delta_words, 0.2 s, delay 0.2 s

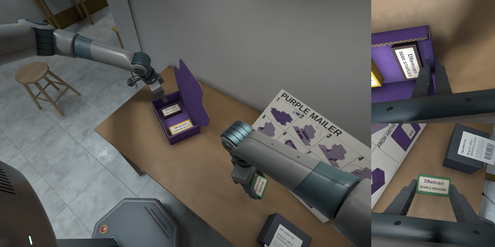R 226 632 147, 40 88 -24, -51 0 -86, 69. L -130 713 603, 23 97 11, -44 0 90, 8. Base. Camera 1568, -2 84 53, 100 3 0

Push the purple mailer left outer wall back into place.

R right 0 close 2 L left 8 near 45 ccw 7 close 8 B500500500
